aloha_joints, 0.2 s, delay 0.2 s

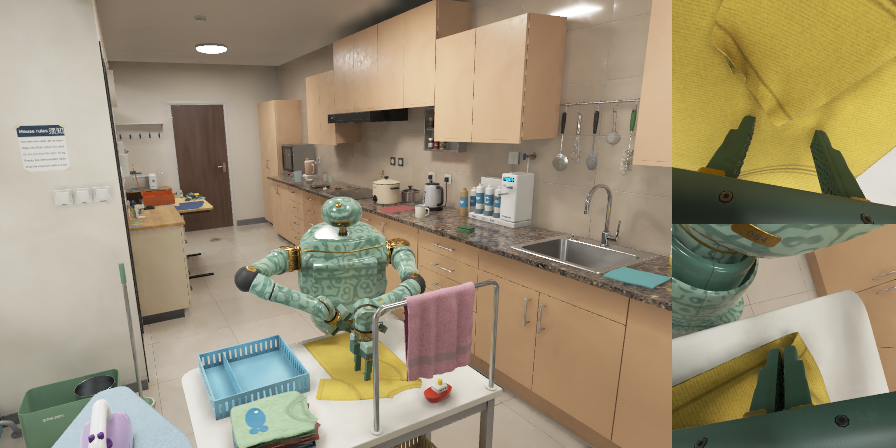R joints 112 32 -120 123 -59 41 -153, 314 -5 26, -47 57 -67, -14 71 69, 4. L joints 98 1 -84 55 114 -104 16, 626 -9 26, 3 -7 -100, 94 34 0, 55. Torso joints 196. Base. Camera 1888 -213 824, -97 10 -22, 11 99 -3
[1.705, 0.024, -1.462, 0.962, 1.997, -1.819, 0.273, 0.50, 1.962, 0.551, -2.095, 2.152, -1.028, 0.708, -2.674, 0.03, 0.196, 0.000, 0.000, 0.000]

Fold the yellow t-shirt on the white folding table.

[1.707, 0.028, -1.456, 0.964, 2.002, -1.819, 0.271, 0.50, 1.962, 0.551, -2.095, 2.152, -1.028, 0.709, -2.674, 0.18, 0.196, 0.000, 0.000, 0.000]
